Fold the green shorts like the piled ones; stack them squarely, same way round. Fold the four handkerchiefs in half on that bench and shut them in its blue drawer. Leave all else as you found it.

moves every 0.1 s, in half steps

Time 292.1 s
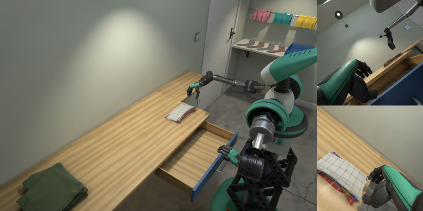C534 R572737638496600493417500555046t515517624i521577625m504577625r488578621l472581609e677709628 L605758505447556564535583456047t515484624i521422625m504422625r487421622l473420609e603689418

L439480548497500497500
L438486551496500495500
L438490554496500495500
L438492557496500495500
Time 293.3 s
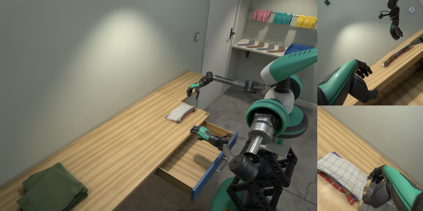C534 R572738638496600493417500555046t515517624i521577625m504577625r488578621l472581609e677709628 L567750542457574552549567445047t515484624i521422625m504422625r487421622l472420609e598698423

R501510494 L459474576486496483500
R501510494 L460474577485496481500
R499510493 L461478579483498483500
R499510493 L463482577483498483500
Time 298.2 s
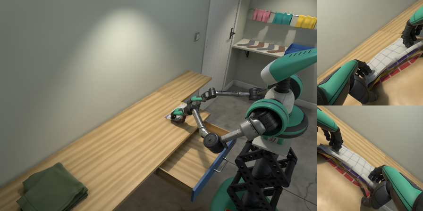C534 R572761630483598501416485553057t514510624i521583625m504583625r488584621l473586609e687722622 L543760596494598516573515433057t515489624i521417625m504417625r487417622l472415609e582721487

R500508500
Rt501500500 L498508501
Lt500501501
Rt502500501
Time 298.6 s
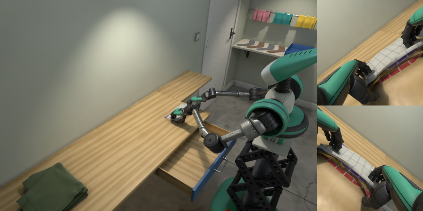C534 R573761630483598501416485553057t514511624i521583625m504583625r488584621l473586609e687722622 L543760596494599516572515433057t515489624i521417625m504417625r487417622l472415609e582721488

hold
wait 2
R497508500t501504500i500495500m500495500r500495500l500494500 Lt500496500i500505500m500505500r500505500l500504500
R496506501 L498508501
R494506502i500495500m500495500r500495500l500495500 L497506503i500505500m500505500r500505500l500504500
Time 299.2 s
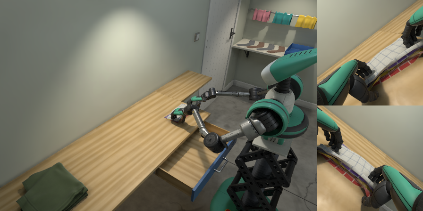C534 R573761630483599501416485553053t514512625i521579625m504579625r488580621l473581609e686722622 L543760596495599516573515433053t514489625i521421625m504421625r487420622l472418609e582721488

R493506504t501504500i500495500m500495500r500495500l500495500 Lt501496500i500505500m500505500r500505500l500504500
Rt500505500i500495500m500495500r500495500l500495500 L494506502i500505500m500505500r500505500l500504500
R495506504i500495500m500495500r500495500l500495500 L494506502t501495500i500505500m500505500r500505500l500504500
R494504505i500495500m500495500r500495500l500495500 Li500504500m500505500r500505500l500504500
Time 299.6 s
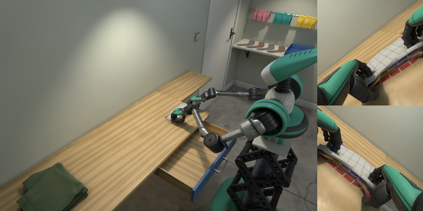C534 R572761630483599501416485553045t515514625i521573626m504573625r488574621l472575609e686721622 L543760596495599516573515433046t515487625i521427625m504427625r487426622l472423609e582720488

R494504505t500505500i500495500m500495500r500495500l500495500 L495504504t500495500i500504500m500505500r500505500l500504500
R493504504t500505500i500494500m500495500r500495500l500495500 Lt500494500i500504500m500505500r500505500l500504500
R494504505t500506500i500494500m500495500r500495500l500495500 L495504504t500494500i500504500m500505500r500505500l500504500
R495504504t500507500i500494500m500495500r500495500l500495500 L496504501t500494500i500504500m500505500r500505500l500505500
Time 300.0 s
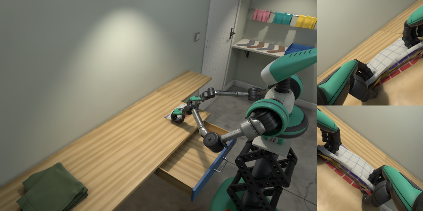C534 R571761631483599501416485553034t515518625i521566626m504567625r488568621l472569609e685721622 L542760597495599516573515433035t515483625i521432625m504433625r487432622l472428609e582720489

R495504504t500507500i500494500m500495500r500495500l500495500 L496504501t500494500i500504500m500505500r500505500l500505500
R495504504t500507500i500494500m500495500r500495500l500495500 L496504501t500494500i500504500m500505500r500505500l500505500
R495504504t500507500i500494500m500495500r500495500l500495500 L495504504t500493500i500504500m500505500r500505500l500506500
R494504502t500507500i500494500m500494500r500495500l500495500 Lt500493500i500504500m500506500r500505500l500506500
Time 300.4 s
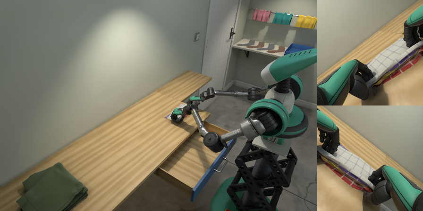C534 R570761632483598501416485553020t515525625i521559626m504562626r488562622l472562609e684721622 L542760597495599516573515433024t515476625i521437625m504439626r487439622l472434609e582720489

R494504502t500507500i500494500m500494500r500495500l500495500 L497504503t500493500i500505500m500506500r500505500l500506500
R494504502t500507500i500494500m500494500r500495500l500495500 Lt500493499i500505500m500506499r500505500l500506500
R497504503t500508499i500493499m500494499r500495500l500495500 L497504500t500493499i500505500m500506499r500505500l500506500
R497504503t500508499i500493498m500494499r500495500l500495500 L497504500t500493500i500505500m500506500r500506500l500506500
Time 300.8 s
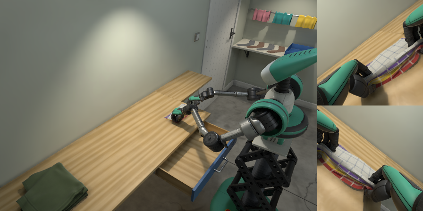C534 R569761632482598501416484553008t515531625i521553626m504556626r488555622l472556609e683721622 L541760598494598516572516433011t515470625i521443625m504444625r487445622l472442610e582720490

R497506503t500508499i500494498m500494499r500495500l501495500 L497504503t500494500i500505500m500505500r500506500l500506500
R495506504t500503499m500494499r500495500l501495500 L497506503t500493500i500505500m500501500r500506500l500506500
R495506504i499499500m500496500r500495500 L497506503t500491499i500506499l501505500
Rt500513496i499495498m501497498r500496500 Lt500495499i500506499
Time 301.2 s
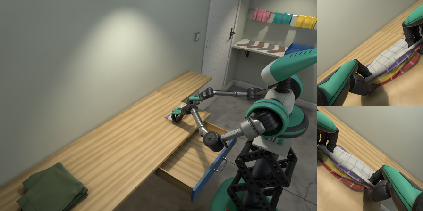C534 R568761633482598501416484553006t515531625i521551626m503552626r487549622l473550609e682721621 L541760598494598517572516433006t515468626i521448626m504446626r487452622l472449610e582720490

Rt501523493i499490496m501496497l500499500 Lt500491498i500503499m501502499
Rt503532488i498485493m501493496 Lt501482494i499507497m501505498
Rt503533486i498484492m501493496 L497506500t502472490i499512495m501508497
R500506503 Lt504466485i498514493m500509496
